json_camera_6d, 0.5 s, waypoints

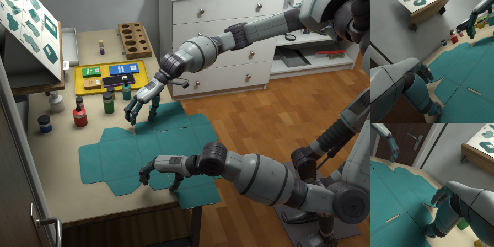R -179 -21 1661, -27 84 47, -72 15 -68, 70, tips 23 13 153, 30 103 155, 6 103 155. L -89 204 1404, -33 68 66, 93 36 9, 73, tips 21 -10 153, 30 -103 154, 6 -103 154. Base. Camera 1913, 2 -75 -66
{"right": {"position": [-0.179, -0.021, 1.661], "rotation": [0.641, 0.517, -0.567, -0.720, 0.149, -0.678], "gripper": 0.070, "thumb": [0.023, 0.013, 0.153], "index": [0.030, 0.103, 0.155], "middle": [0.006, 0.103, 0.155]}, "left": {"position": [-0.089, 0.204, 1.404], "rotation": [0.180, -0.638, 0.749, 0.927, 0.364, 0.087], "gripper": 0.073, "thumb": [0.021, -0.010, 0.153], "index": [0.030, -0.103, 0.154], "middle": [0.006, -0.103, 0.154]}, "base": [0.000, 0.000, 0.000]}

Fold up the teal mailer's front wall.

{"right": {"position": [-0.181, -0.063, 1.628], "rotation": [0.641, 0.518, -0.567, -0.721, 0.150, -0.677], "gripper": 0.071, "thumb": [0.021, 0.012, 0.153], "index": [0.030, 0.103, 0.154], "middle": [0.006, 0.103, 0.154]}, "left": {"position": [-0.089, 0.167, 1.367], "rotation": [0.182, -0.640, 0.746, 0.927, 0.365, 0.087], "gripper": 0.071, "thumb": [0.022, -0.012, 0.153], "index": [0.030, -0.103, 0.155], "middle": [0.006, -0.103, 0.154]}, "base": [0.000, 0.000, 0.000]}
